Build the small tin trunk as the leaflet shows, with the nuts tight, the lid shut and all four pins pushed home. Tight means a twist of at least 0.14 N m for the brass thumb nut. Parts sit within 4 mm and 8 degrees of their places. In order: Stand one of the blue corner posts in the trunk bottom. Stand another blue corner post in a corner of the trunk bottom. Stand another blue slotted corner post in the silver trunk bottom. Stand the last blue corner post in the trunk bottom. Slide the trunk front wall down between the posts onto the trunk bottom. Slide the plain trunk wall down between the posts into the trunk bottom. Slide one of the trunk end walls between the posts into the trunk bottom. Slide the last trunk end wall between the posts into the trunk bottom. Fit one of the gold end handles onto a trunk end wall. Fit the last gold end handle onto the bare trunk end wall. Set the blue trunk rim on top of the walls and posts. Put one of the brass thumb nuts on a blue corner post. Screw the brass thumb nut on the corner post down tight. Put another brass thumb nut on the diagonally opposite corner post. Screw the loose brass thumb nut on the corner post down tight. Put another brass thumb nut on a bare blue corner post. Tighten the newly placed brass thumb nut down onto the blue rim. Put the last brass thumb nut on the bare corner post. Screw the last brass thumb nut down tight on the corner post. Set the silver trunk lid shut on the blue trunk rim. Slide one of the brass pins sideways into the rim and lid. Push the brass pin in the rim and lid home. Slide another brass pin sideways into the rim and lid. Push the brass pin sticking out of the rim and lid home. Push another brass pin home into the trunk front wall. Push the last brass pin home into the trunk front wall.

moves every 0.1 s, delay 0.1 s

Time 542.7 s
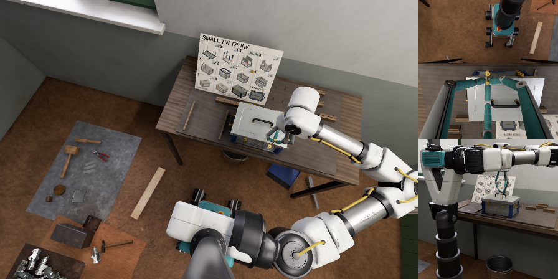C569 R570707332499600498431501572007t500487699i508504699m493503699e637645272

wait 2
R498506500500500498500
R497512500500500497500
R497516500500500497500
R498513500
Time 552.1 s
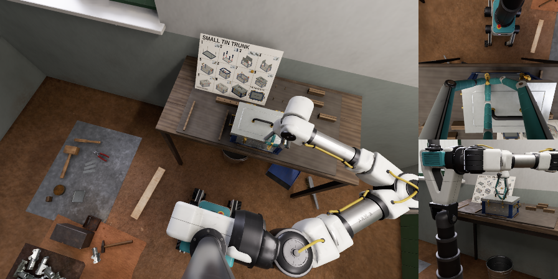C569 R570718332498600499431500572007t500487699i508504699m493503699e637652271

R499506499
R499505499
hold
hold
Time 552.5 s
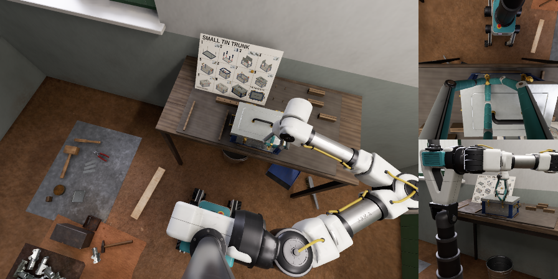C569 R570721332498600499431500572007t500487699i508504699m493503699e637653270

hold
R498498500t500507498i494493498m504497499
R499497500t500502500i499498500m501499500
Rt500499500i501500500m499500500
R499497499t500499500i501501500m499500500
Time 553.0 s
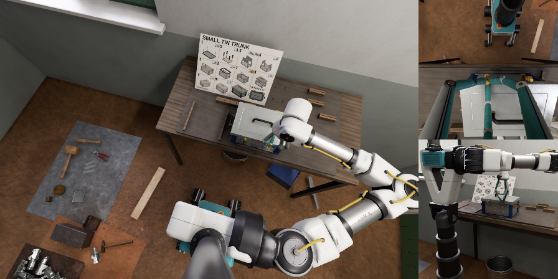C569 R570721332498600499431500572008t500487699i509505700m493503700e637653270

Rt500498499i501501499m498501499
Rt500498499i502501499m497501499
Rt500498500m498501500
Ri503502500m495503500
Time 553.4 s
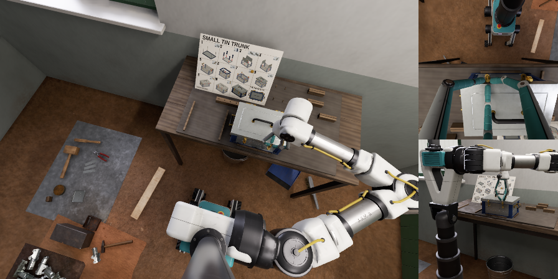C569 R570720332498600499431499572013t500484698i511506699m490504699e637653270

Rt500501501
R498499499m497503500
R497499496t500501500
R497499492
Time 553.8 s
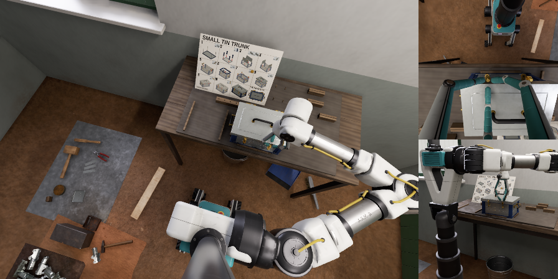C569 R570720332498600499431500572018t500485699i513507699m486508699e637653270

R497499489
R497499489
R497499492
hold
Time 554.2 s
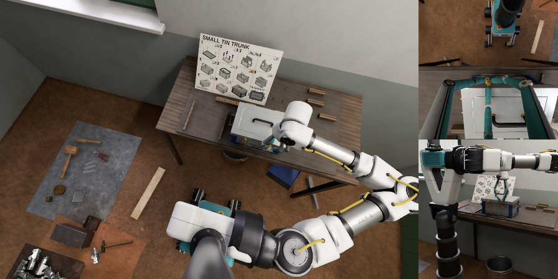C569 R569720329498600499431499572018t500485699i513508699m486508699e638653269

hold
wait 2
R498500499
R498502499e501498497
R498504499
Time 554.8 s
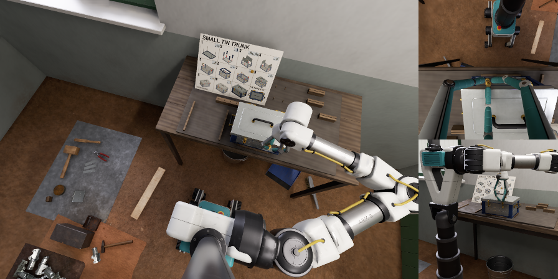C569 R569720329498600499431499572018t500485699i513508699m486508699e638653268

R499503499
R499502499
R499502499
hold
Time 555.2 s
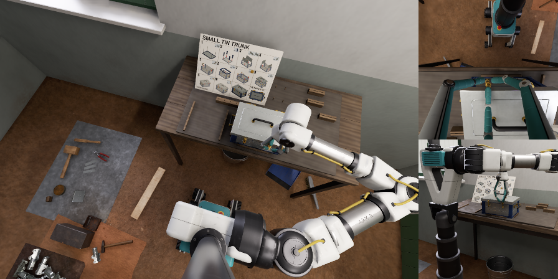C569 R569722328498600499431500572018t500485699i513508699m486508699e638653268

R499501500
R499501500i501500501
R499502500m499501501
R499499499
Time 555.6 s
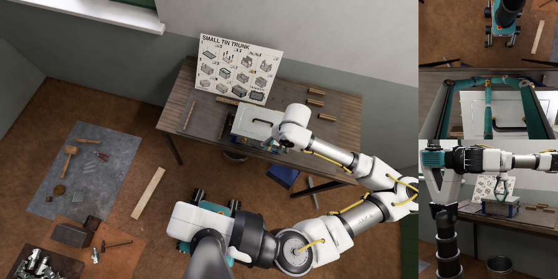C569 R569723329498600499431499572018t500485699i514508700m488507698e638654268

hold
Rm497502502
Rm497502502
R498499500
Rm496502501
R498499500t500498501i501501500m495502501
R498492499t500493501i505504500m489506501
R499482498t500488500i510506499m483510500
